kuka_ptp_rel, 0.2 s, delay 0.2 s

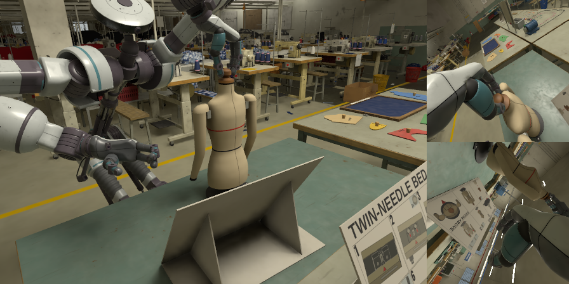R joints 69 104 -67 142 -55 -43 44, 601 -422 264, 91 -42 3, 42 91 0, 71, tips 22 12 153, 30 103 154, 6 103 154. L joints 164 10 -106 93 108 -112 144, 660 -57 457, 1 0 -100, -31 -95 0, 24, tips 23 -34 153, 30 -79 154, 5 -77 154. Torso joints 335. Base. Camera 1141 -865 593, -52 77 -38, 84 54 -3

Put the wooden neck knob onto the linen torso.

R: PTP_REL {A1 0.10, A2 0.10, A3 0.14, A4 0.02, A5 0.15, A6 0.12, A7 0.04}
R: GRIP(70.6)
L: PTP_REL {A1 -0.91, A2 5.56, A3 2.83, A4 6.12, A5 -7.71, A6 9.02, A7 -18.04}
L: GRIP(9.3)
L: SET_thumb({thumb_x -0.9, thumb_y 1.1, thumb_z 0.0})
L: SET_index({index_x -0.4, index_y -0.1, index_z -0.8})
SET_torso({t1 -1.6})
